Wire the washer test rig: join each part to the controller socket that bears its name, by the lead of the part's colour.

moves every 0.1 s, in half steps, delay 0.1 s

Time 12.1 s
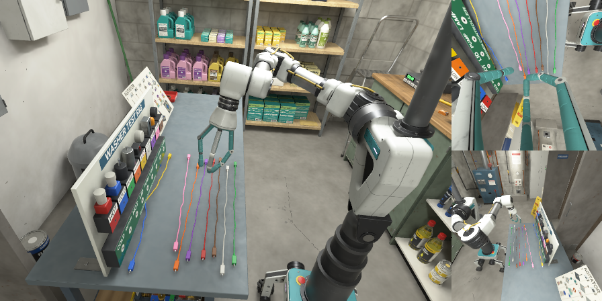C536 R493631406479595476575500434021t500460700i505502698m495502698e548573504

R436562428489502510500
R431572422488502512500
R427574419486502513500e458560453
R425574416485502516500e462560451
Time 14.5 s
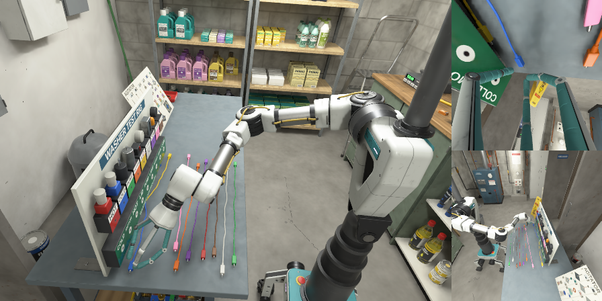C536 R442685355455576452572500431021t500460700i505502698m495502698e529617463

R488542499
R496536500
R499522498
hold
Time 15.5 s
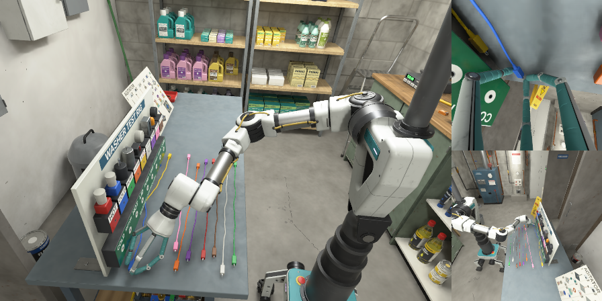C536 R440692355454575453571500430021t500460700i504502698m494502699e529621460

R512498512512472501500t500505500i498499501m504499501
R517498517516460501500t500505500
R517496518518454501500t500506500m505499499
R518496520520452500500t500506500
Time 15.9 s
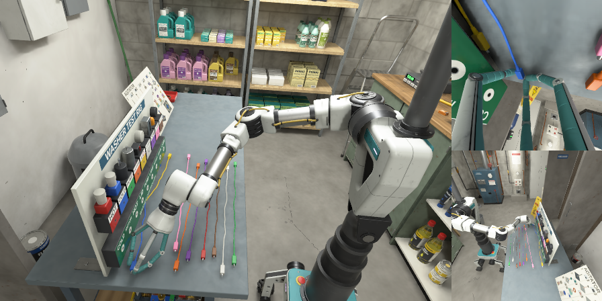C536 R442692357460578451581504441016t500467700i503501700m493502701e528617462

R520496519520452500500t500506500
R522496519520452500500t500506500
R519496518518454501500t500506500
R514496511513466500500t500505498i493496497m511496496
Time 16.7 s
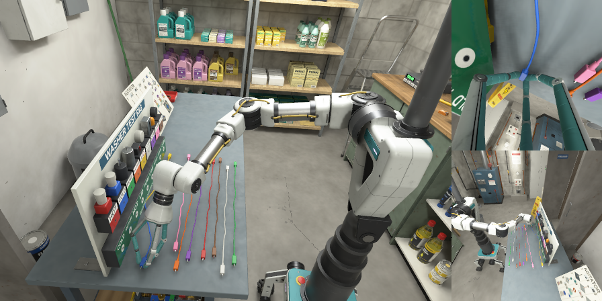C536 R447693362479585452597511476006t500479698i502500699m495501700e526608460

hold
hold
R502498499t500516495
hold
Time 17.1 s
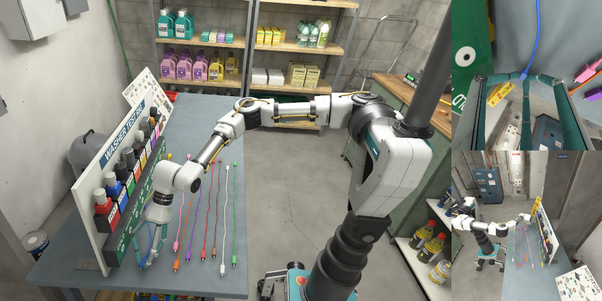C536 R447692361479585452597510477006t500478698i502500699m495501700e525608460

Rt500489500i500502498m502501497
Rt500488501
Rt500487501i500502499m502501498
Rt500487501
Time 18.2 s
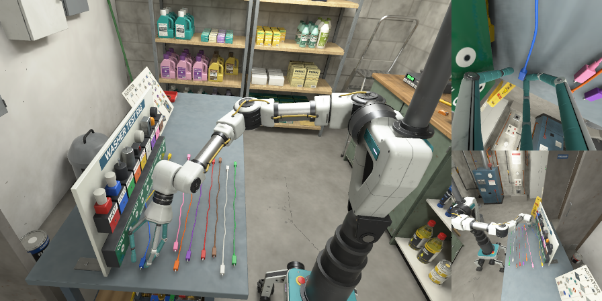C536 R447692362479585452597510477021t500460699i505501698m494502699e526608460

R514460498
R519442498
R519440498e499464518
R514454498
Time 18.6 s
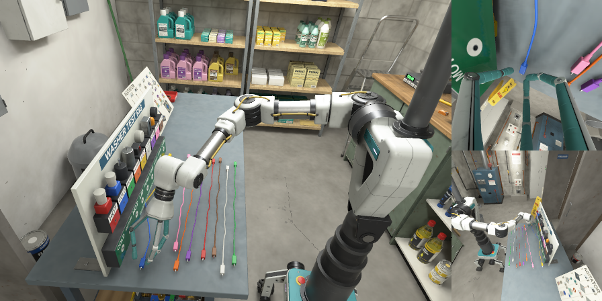C536 R449687361479585451597510477021t500460699i505501698m494502699e526605462

hold
hold
hold
hold
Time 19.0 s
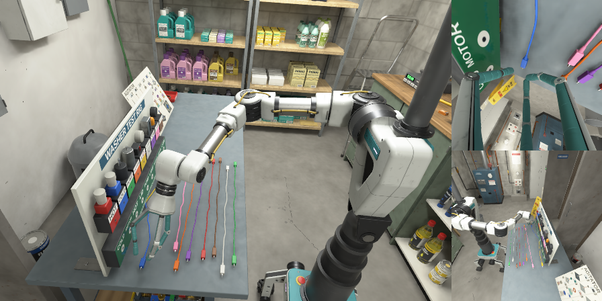C536 R450682362479585452597510477021t500460699i505501698m494502699e526602464

R495510504502502504500t500504501i497500501m503499501
R490526511503502505500
R487540515503504507500t500505500m504499500
R489544514502504508500t500506500
R493540508t500506500
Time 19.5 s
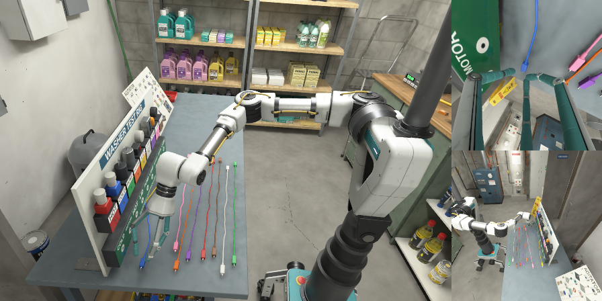C536 R449686363477585453596513476018t500464700i505501700m494502701e526603464

R499534503t500505500
R500522500501500502500t500506500
Rt500506500
Rt500506500
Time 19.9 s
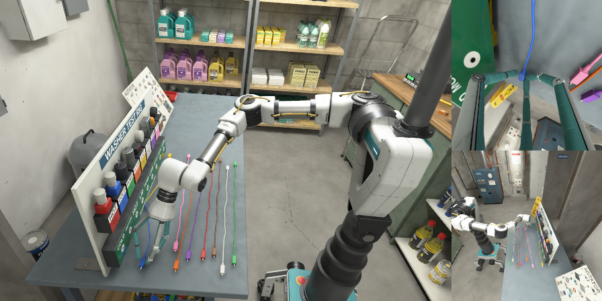C536 R447691364474584453596515475013t500471700i505501700m495502701e526607464

Rt500506500
Rt500506498i491496496m510495496
Rt500516494i478489489m522487488
Rt500525490i467482481m534481480
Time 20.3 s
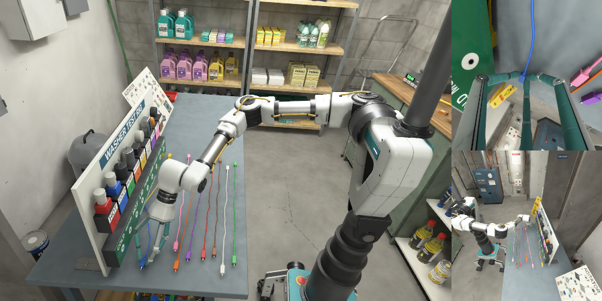C536 R447692364474585453596515475010t500477700i505502700m495503701e526607464

Rt500526491i466481480m535480479
Rt500524491m535480479
hold
R504496498t500528489i461478475m540477474
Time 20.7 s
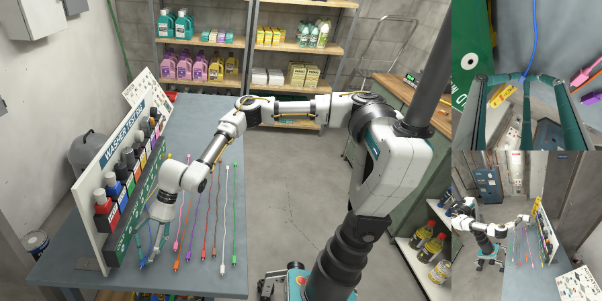C536 R447692364474585453596515475005t500481698i503501699m496502700e526607464

R510484498500504500500t500536484i452473465m549472464
R521468497500508500500t500537483i451472463m550471462
R537450494497520499500i451471463
R554438493496532497500m550470462
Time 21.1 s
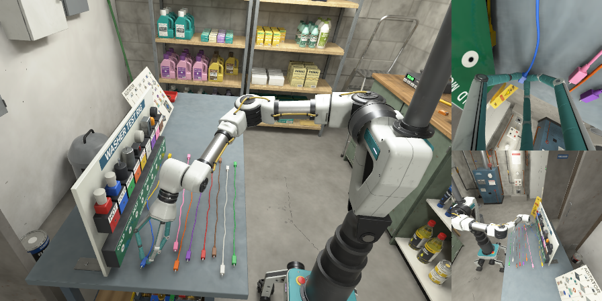C536 R448691364474585454595515474004t500482697i503502699m497503700e527606465

R566434491496544497500t500536485
R576434489496548495500
R582438486494552496500
R584438485494552496500e506496517
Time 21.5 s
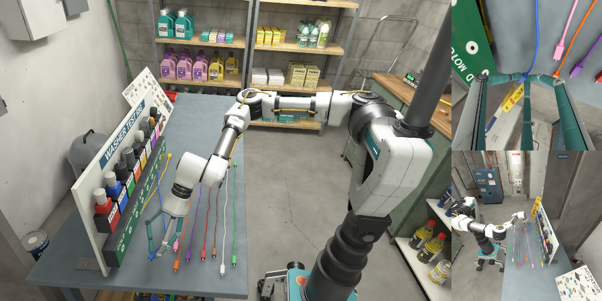C536 R455682364467584458590514458004t500483696i503502699m497503700e528603471

R585442485494552496500e501496506
R585442485494552496500
R585444485494552496500
R585444485494552496500
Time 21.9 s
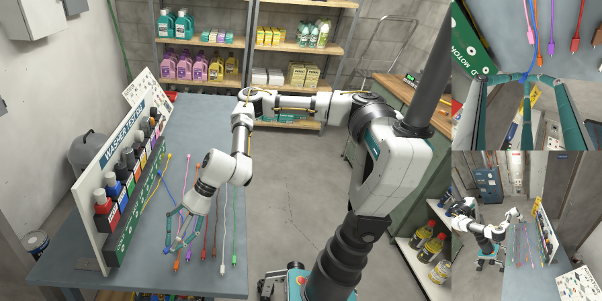C536 R470672362457584467572510431004t500483696i503502699m497503700e529603473

R586446482496552495500
R586446482496552495500
R586446482496552495500
R585446485496552495500
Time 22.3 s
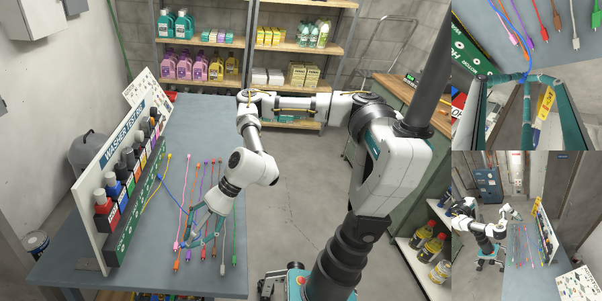C536 R483664361451584477550506414004t500483696i503502699m497503700e527603468

R585446485496552495500
R585446483496552495500e482482424
R586446482496552495500e483454420
R582446482496548497500e484426423
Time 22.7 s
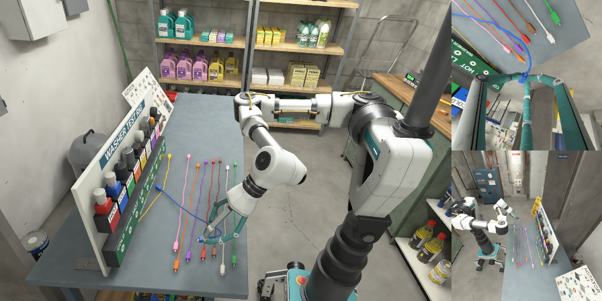C536 R494656359448585488527503404004t500483696i503502699m497503700e524601457

R565454488499536498500e489420443
R536466497499522498500e496426473
R483486510e502426510
R432504520e506446537
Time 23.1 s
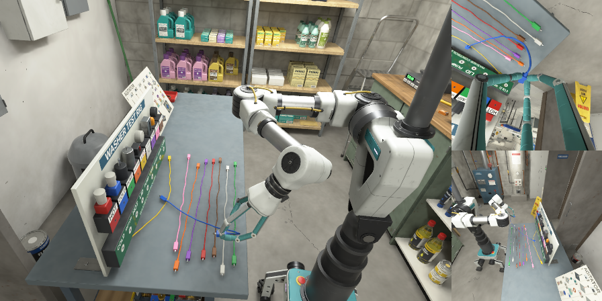C536 R506649358448585498503500400004t500483696i503502699m497503700e522590447

R391518526
R371528527
R362536522e504534531
R361546514e501546517
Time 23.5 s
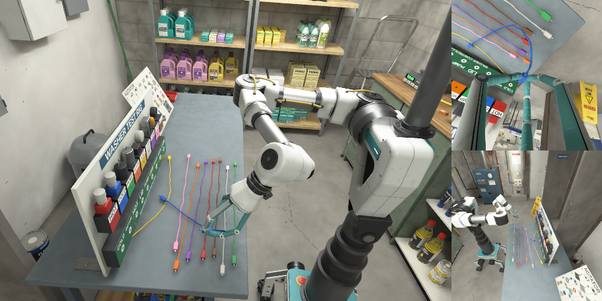C536 R493650362449586500500500400004t500483696i503502699m497503700e523584453

R364556506
R367564498
R372572491
R376578489
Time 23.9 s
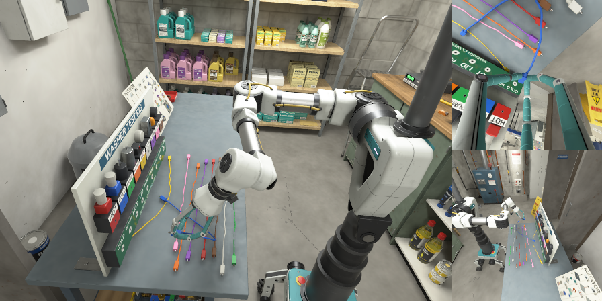C536 R471658363449586500500500400004t500483696i503502699m497503700e523591454

R384578488
R392568491
R410550491e499528456
R429534495e498518463
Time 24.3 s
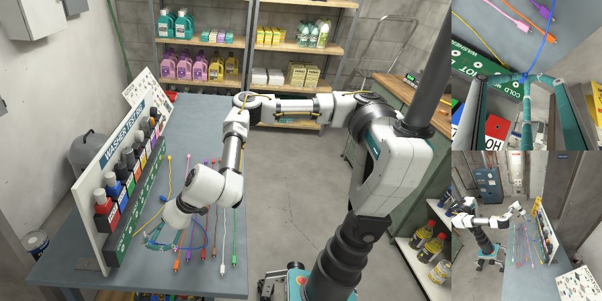C536 R454669362449586500500500400004t500483696i503502699m497503700e522598447

R456516496
R477506498
hold
hold
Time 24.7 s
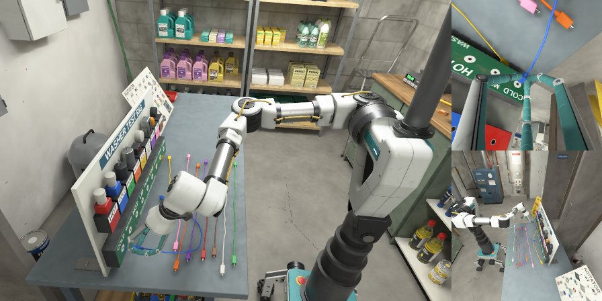C536 R442675362449586500501500400004t500483696i503502699m497503700e522600442

hold
hold
R496498497500506500500
R492498497499508498500
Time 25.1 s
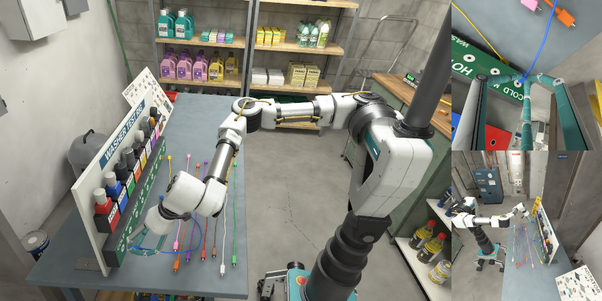C536 R442675362448586500501500400004t500483696i503502699m497503700e522600442

R489498496499508498500
R488498497
R486498498
R486498498
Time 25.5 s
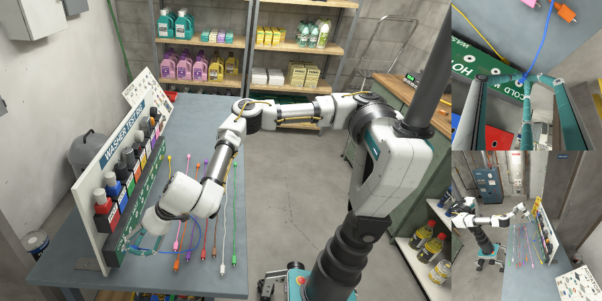C536 R440675362449586501497500400004t500483696i503502699m497503700e522600440

hold
hold
R497498499
hold
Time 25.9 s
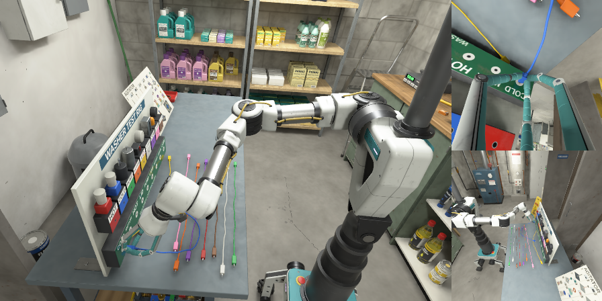C536 R439675361449586501497499400004t500483696i503502699m497503700e522601439

hold
R482500499
R467500500
R467500500i450471463m550470462
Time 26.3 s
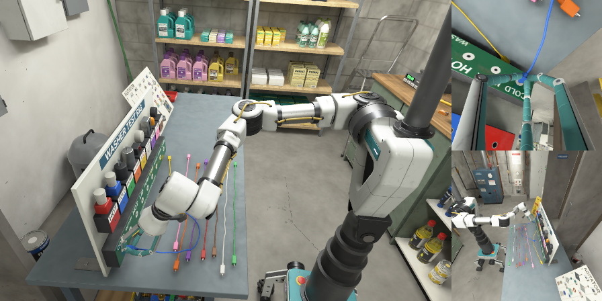C536 R438675361449586501497499400004t500483696i503502699m497503700e522601438

R474498501501500502500
R489500501
R498498501t500537484i449471462
R500498500
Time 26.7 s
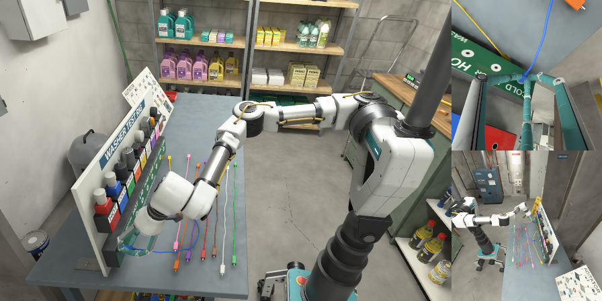C536 R436675361450587502496500400004t500482696i504502699m498503699e522601436

hold
hold
hold
R498498501t500506497i476487487m522486487
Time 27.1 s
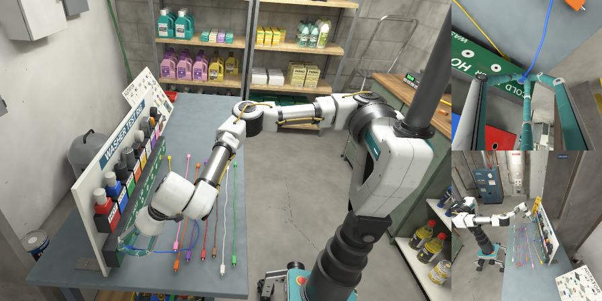C536 R436675361449586502496500400004t500483696i504502699m498503699e522601437

Rt500483500i499500498m499499498
Rt500483500
Rt500480502
Rt500490502m502498499
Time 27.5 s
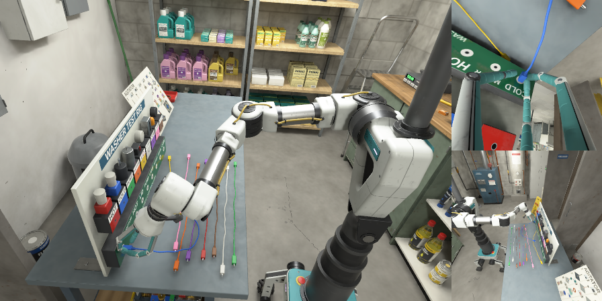C536 R436675361449586501497500400018t500466696i506503699m496503698e522601437

Rt500499501m503496498
Rt500504500m504494498
Rt500504500m505492497
Rm504494498
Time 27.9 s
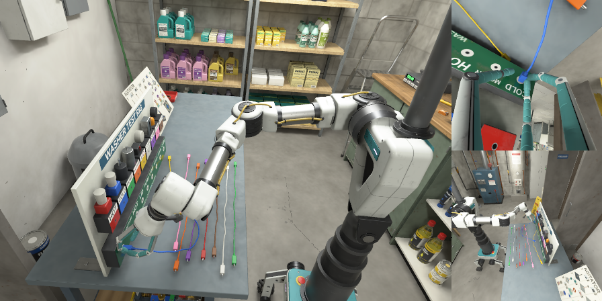C536 R436675361449586501497500400020t500462698i506503699m496503698e522601437

Rt500501500m505493498
Rt500501500m505492497
Rm506492496
Rm507491496
Rm507491495
R503496503m507490495
R511482499
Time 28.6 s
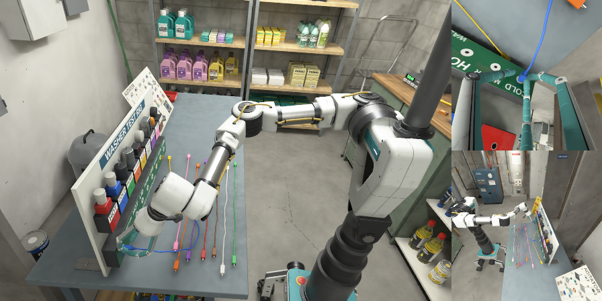C536 R436675361449586501497500400018t500464698i507502699m497502698e522601437

R522466501
R534450517500506500500m507493495e497468528
R542446542500512500500m505498498
R536460578498522501500t500498501m497507503
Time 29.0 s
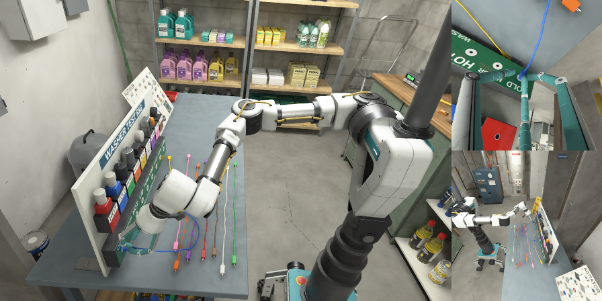C536 R438672361449586502496500400020t500464698i505503698m502493694e522599439

R529484610498528501500t500497501m495508504
R520502634498534501500t500497501
R516514643498538501500e516510596
R513520646498538501500e519510593
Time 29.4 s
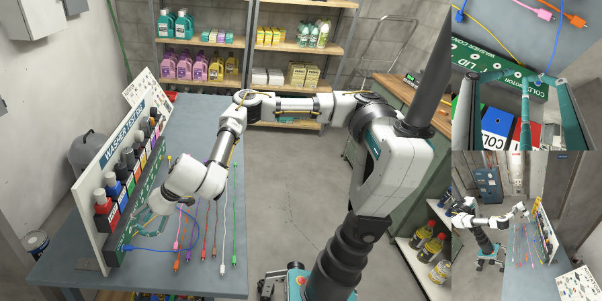C536 R443668377449586508483498402019t500461699i504505698m499497696e523597452

R510522645498538501500t500499500m500504501e522512591
R508524646498538501500e525514588
R510526645498540501500e527514582
R510530641498540501500
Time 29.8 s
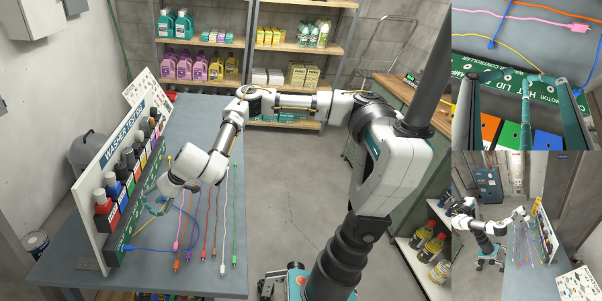C536 R444671401451586517463497407021t500460699i505504698m496499698e526598468

R511538632498536501500
R510548606498528501500
R509552575499518503500
R506540541501510502500
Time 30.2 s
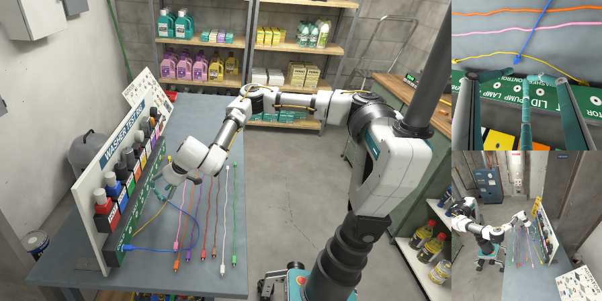C536 R446677423455586525445495417021t500460699i505504698m496500698e531602480

R504522518
hold
hold
hold
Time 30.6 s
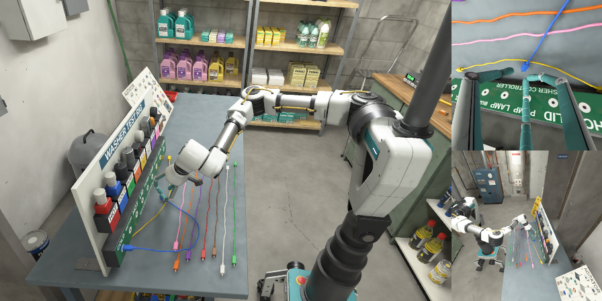C536 R446682429455585527442495419021t500460699i505504698m496500698e533605482

hold
R499510498500504500500t500505500i498498501m502501501
R496522497500508500500
R496534497500512500500t500504500i497498500m502501501
R496538497500512500500t500504500
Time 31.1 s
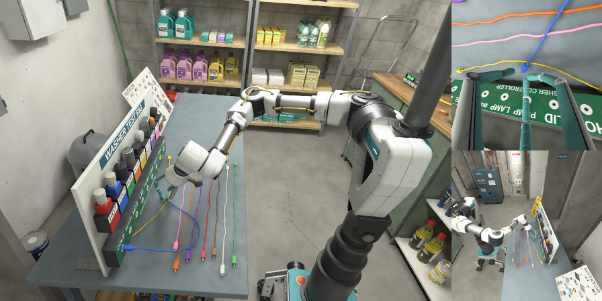C536 R446684429456585527440495420018t500464699i506503700m496500699e532606481

R498536496t500504500i497498499
R499532498t500504500e499514487
R501520497500502500500t500504501
Rt500504501
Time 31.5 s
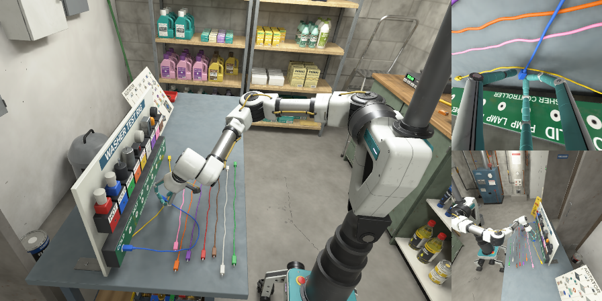C536 R446690429458586530436495423015t500469699i505503700m495500700e532609478

Rt500505500m502501500
Rt500505498i494496497m507498497
R502500499t500508498i488493495m512494495
Rt500507498i487493494m513494494
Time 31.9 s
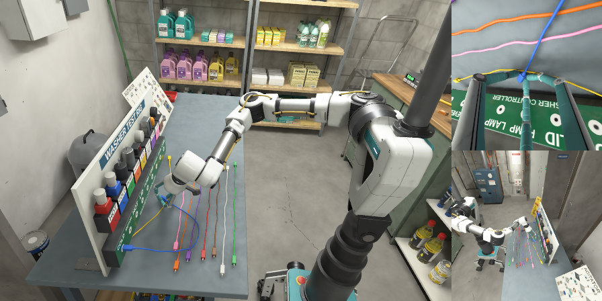C536 R446692429458586530436495424011t500474699i505503700m496501700e532609478

Rt500508498i485493494m515493494
Rt500509497i484492493m516493493
Rt500510497i483491492m518492492
Ri482491492m519491492
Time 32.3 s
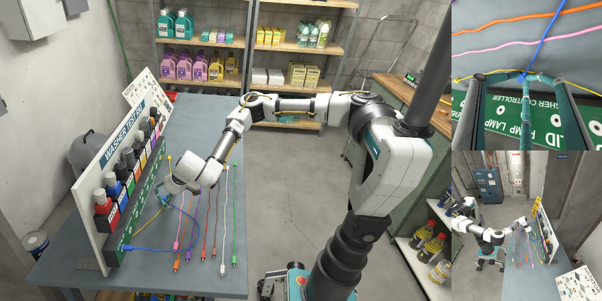C536 R446692429458586530436495424008t500477698i504501699m496500699e532609478

R503494496t500511498i480490491m520491491
R506482493500498500500t500512497i479489490m521490490
R510466489500496500500t500513497i477488489m523489489
R513442472502486499500t500515496i476487488m524488488
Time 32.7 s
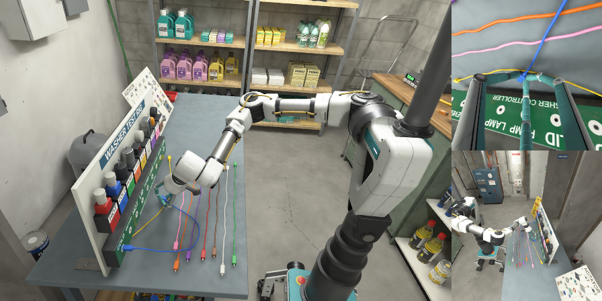C536 R446691429458586530436495424007t500478698i504501699m497500700e532609478

R514424454503478501500t500516495i475487487m526487487
R514408430502468499500t500517495i473486486m527487486
R511404411504462498500t500518495m528486485e483444483
R508402399504458498500t500518494i471485484m530485484
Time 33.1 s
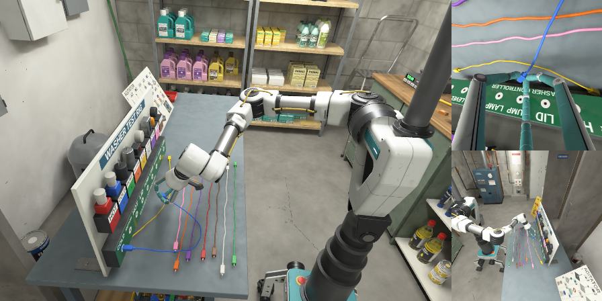C536 R448681423455585526444495417006t500478698i504501699m497500700e531604479

R507404391504456498500t500519494i470484483m531484483
R506406389504456498500t500520493i469483482m532483482
R507406387504454498500t500521493i467482481m533483481
R505406387502454499500t500522493i466482481m534482480
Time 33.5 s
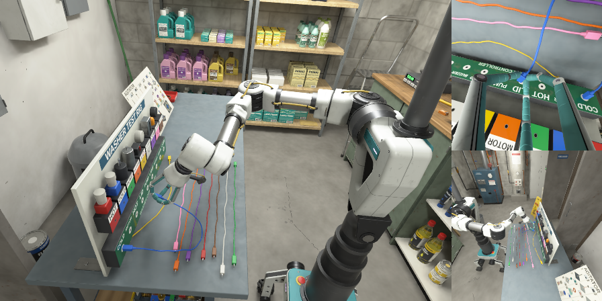C536 R448668408451586518462497408006t500479697i504501699m497500700e528595474

R503406388502456499500t500523493i465481480m535481479e485446454
R494412397502460499500t500524492i464480478m537481478
R484422408502464499500t500525491i463480477m538480477
R470444430502474499500t500526491i462479476m539479476
